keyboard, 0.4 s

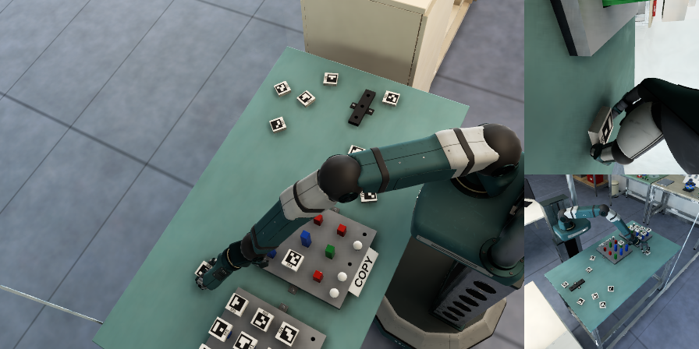R -366 1306 362, -57 72 40, -57 0 -82, 29, tips 15 15 124, 15 75 125, 7 43 74. Base. Camera 1322, -13 88 45, 99 15 0

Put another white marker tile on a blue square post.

> f1 k1 l1 x17 thumb 1 8 -1 index 1 -8 -1 middle 0 -1 -2
